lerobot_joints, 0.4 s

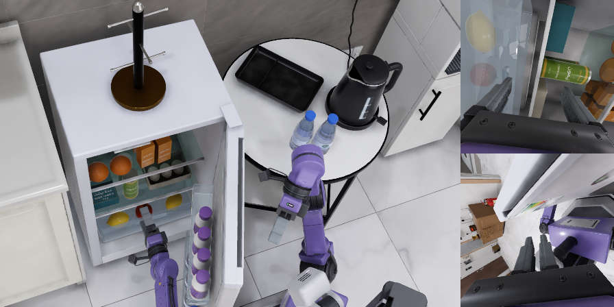R joints 150 24 119 52 87 148 23, 240 -90 848, 1 70 -71, 2 -71 -70, 14. L joints 75 -6 82 52 -50 24 -148, 675 -229 268, 71 -70 -3, 2 -2 100, 92. Torso joints 19. Camera 264 594 2305, 10 -50 -86, -91 -39 12
{"right_j1.pos": 150.2, "right_j2.pos": 24.0, "right_j3.pos": 118.6, "right_j4.pos": 52.0, "right_j5.pos": 86.7, "right_j6.pos": 148.1, "right_j7.pos": 22.7, "right_grip.pos": 15, "left_j1.pos": 74.9, "left_j2.pos": -6.4, "left_j3.pos": 82.2, "left_j4.pos": 52.4, "left_j5.pos": -50.2, "left_j6.pos": 23.5, "left_j7.pos": -148.1, "left_grip.pos": 98, "t1.pos": 19.1}

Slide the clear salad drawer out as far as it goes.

{"right_j1.pos": 150.3, "right_j2.pos": 23.9, "right_j3.pos": 118.2, "right_j4.pos": 51.4, "right_j5.pos": 86.5, "right_j6.pos": 148.6, "right_j7.pos": 22.0, "right_grip.pos": 15, "left_j1.pos": 77.3, "left_j2.pos": -4.7, "left_j3.pos": 77.9, "left_j4.pos": 55.6, "left_j5.pos": -44.9, "left_j6.pos": 24.6, "left_j7.pos": -149.1, "left_grip.pos": 100, "t1.pos": 17.8}
